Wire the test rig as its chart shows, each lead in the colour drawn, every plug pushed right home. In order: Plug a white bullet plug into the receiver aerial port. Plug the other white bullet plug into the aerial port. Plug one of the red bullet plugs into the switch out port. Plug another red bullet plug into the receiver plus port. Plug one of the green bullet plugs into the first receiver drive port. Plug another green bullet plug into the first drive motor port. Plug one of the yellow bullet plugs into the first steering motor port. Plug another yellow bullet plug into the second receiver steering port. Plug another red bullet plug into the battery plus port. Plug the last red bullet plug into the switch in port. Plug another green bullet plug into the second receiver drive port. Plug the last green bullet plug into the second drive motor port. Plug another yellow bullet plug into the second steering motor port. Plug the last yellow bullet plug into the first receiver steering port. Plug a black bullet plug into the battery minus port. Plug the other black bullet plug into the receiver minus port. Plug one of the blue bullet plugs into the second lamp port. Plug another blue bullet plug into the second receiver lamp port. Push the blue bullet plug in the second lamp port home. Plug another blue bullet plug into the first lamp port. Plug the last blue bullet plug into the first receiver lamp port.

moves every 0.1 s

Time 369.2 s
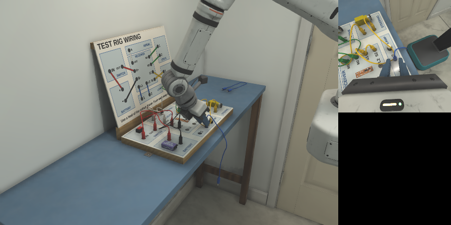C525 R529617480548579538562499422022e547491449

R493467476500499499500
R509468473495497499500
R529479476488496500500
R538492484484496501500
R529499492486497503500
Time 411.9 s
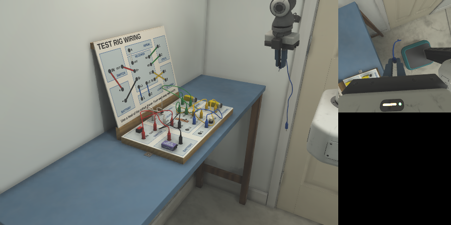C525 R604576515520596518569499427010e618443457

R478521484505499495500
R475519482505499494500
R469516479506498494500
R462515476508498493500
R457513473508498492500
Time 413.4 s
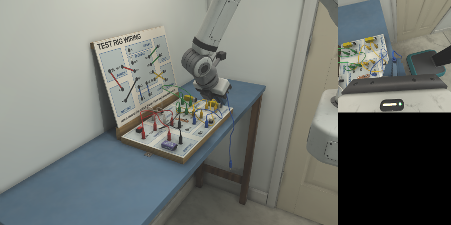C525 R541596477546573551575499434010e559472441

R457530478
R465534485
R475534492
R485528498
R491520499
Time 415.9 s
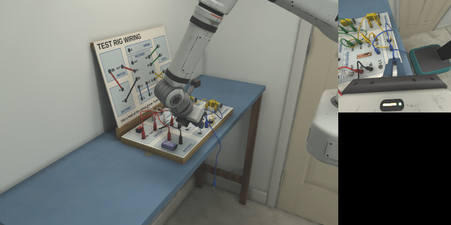C525 R524615470546572552575499434010e544492436

hold
hold
hold
R500502501
R500505501
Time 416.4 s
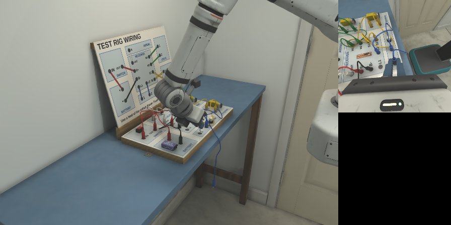C525 R524615471546572552575499434010e544493436

R500507501
R500506501
R500505500
R501504500
R500504500
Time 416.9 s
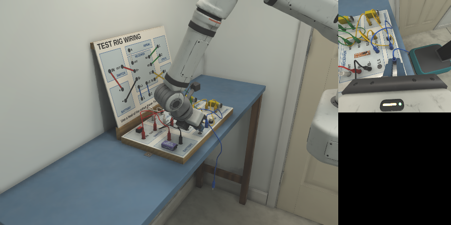C525 R524618471547572552575499434010e543495437

R500504500
hold
hold
hold
hold
R500504500
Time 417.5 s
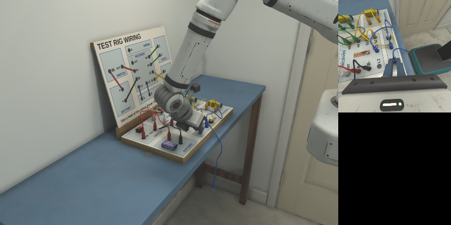C525 R524619471547572552575499434010e543496437

R499508500
R499511500
R499512500
hold
hold
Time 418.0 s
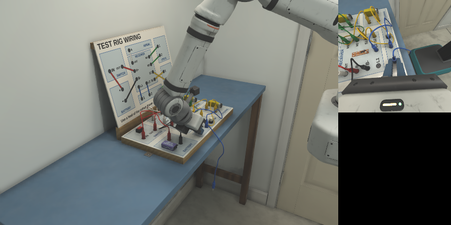C525 R524621471547570553575499434010e541498436

R500504501
R500501501
R500500501
hold
hold
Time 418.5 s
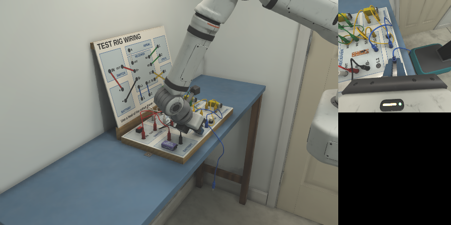C525 R524621471547572552575499434010e542497437

R499500501500500500514
R499500501500500500512
R500500500
hold
R498495496
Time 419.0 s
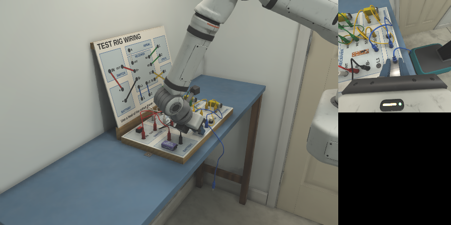C525 R524621471547572552575499434022e542497437

R492487491
R492476484
R498467477500499499500
R509468479498498499500
R517480486494497498500
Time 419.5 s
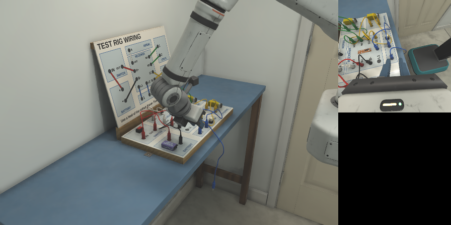C525 R523609463546572552576498435022e546489431

R523492495491497498500
R523497499490496498500
R521497499490496499500
R517499499490496500500
R514500500490497501500
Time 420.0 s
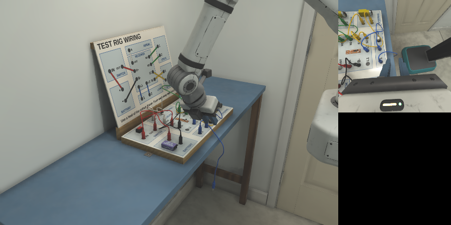C525 R533607461544579543580487442022e552479434

R512500500490497501500
R514501500488496503500
R516503500484494505500
R517504501484493506500
R514504500487494505500
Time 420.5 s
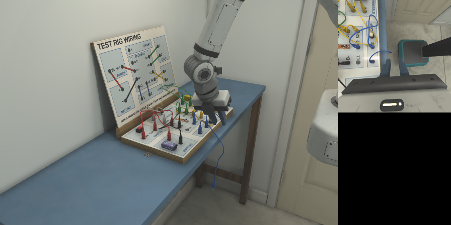C525 R541608461536589527586480453022e559472440

R511504499490495504500
R510504500491496504500
R510505501492496505500
R510507501492495505500
R510509499492495505500
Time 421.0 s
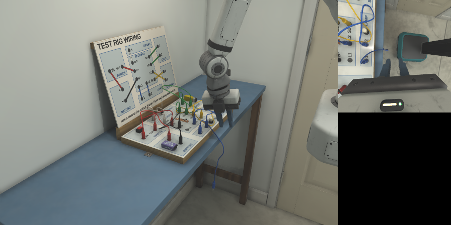C525 R546611461527595516591480463022e563468445

R509509500492495506500
R508509500493495506500
R507511500493494507500
R507513500494494507500
R506513501494493507500
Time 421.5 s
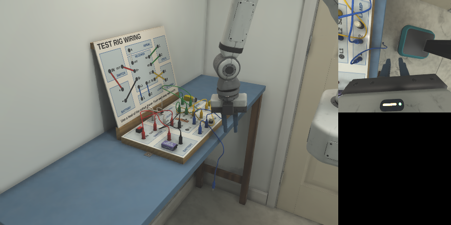C525 R550616461515599506596487475022e564468451

R505513500495493507500
R504514500496493507500
R503513500498494507500
R502510500499495505500
R501507500499496504500
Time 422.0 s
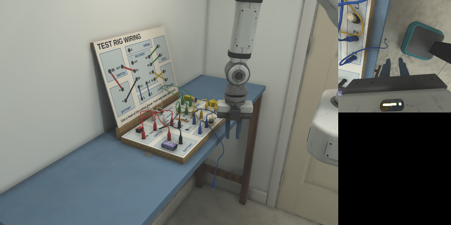C525 R552622461504600501599497486022e563472455

R501506502500497503500
R501506501500497503500
R501506498499497503500
R500506496498496503500
R500506499499496503500
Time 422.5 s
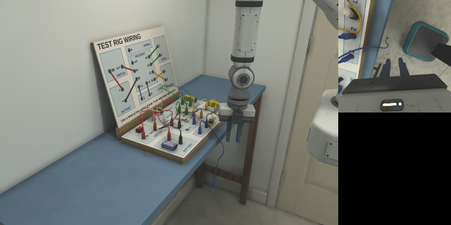C525 R552626460498600500600502492022e561474457

R500506501500496503500
R500507502501496503500
R501510501501495505500
R501513500501493506500
R501514500502491506500
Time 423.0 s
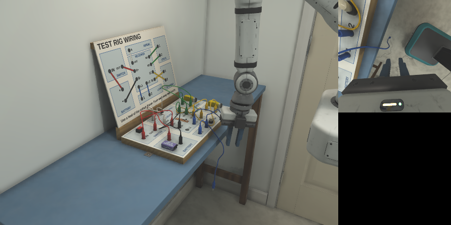C525 R552630461491600500600509501022e558479460

R500513500503491506500
R500513500503491506500
R500513500503491506500
R500513500504491505500
R500512500505492505500
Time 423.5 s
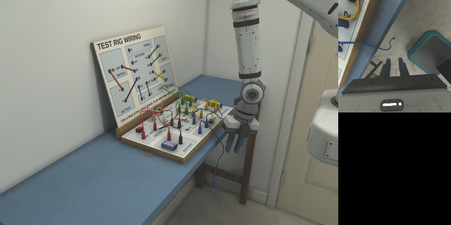C525 R552637461481598503597518517022e553487463

R500511500505492504500
R500512500506491504500
R500515500508488505500
R501519500510485506500
R501520500511484506500
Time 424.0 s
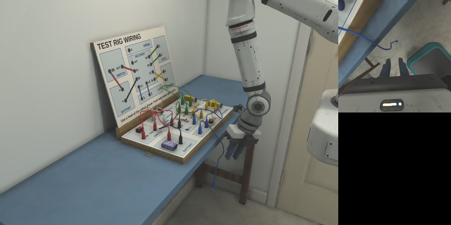C525 R552644461472595510590523537022e547498462

R500519501512484505500
R500518500513484505500
R500518500514484504500
R501518500514484504500
R500517500514485503500
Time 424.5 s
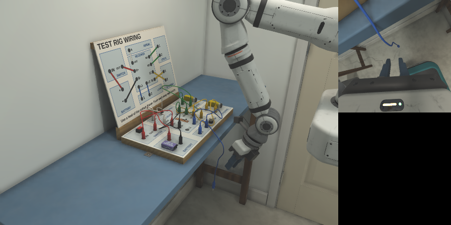C525 R552654461460589521574517565022e539516459

R500515500512488503500
R500513500509491502500
R501512500508492502500
R500513500508492501500
R500519500509491502500
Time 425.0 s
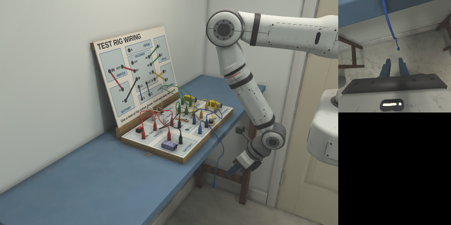C525 R552661461453584528560507579022e536530455

R500525500510491502500
R501525500508493501500
R500519499504496501500
R500510500
R501504500
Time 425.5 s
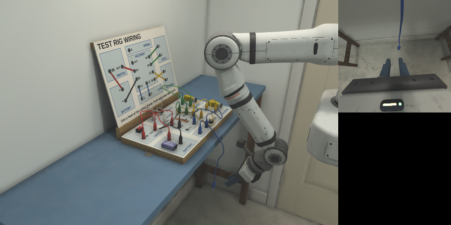C525 R552671461448579532552500585022e535545452

R500500500500500500500
hold
hold
R497506505501500501500
R493514510503500504500
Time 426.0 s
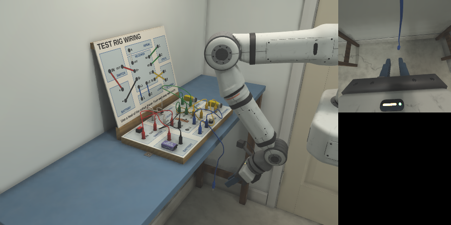C525 R552671461448579532552499585022e535546453

R488523516505500508500
R486528519506500510500
R484526519505500509500
R483520517503500506500
R485511513
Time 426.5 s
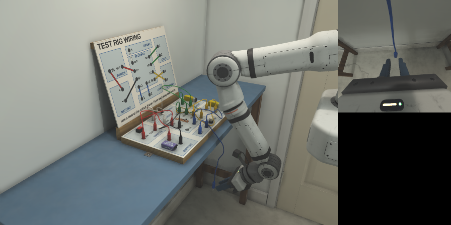C525 R545683470438569538552499585022e540561460

R488505509
R493501504
hold
hold
hold
hold
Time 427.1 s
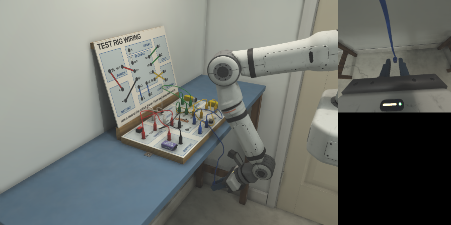C525 R541685472438568538552500585022e540561462

R500500501497500494500
R499500502494500489500
R498499502495500491500
hold
R501500500499500499500
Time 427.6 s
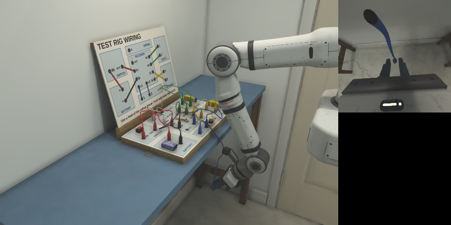C525 R541685473445576534552499585022e540554465

hold
hold
R500500500500500500478
hold
hold
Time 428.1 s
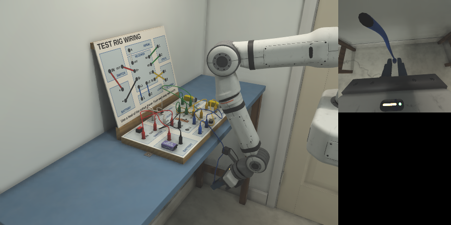C525 R541685473446577534552499585011e540554465

hold
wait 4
R501499499
R503498498
R507493496
R512487493
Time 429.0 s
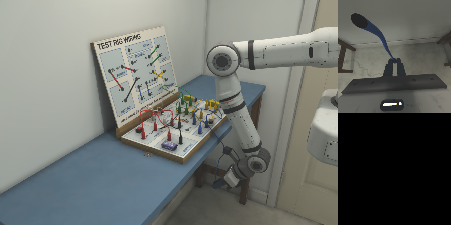C525 R542684472446577534552499585010e540553465

R515482491
R516480490
R513484492
R507492496
hold
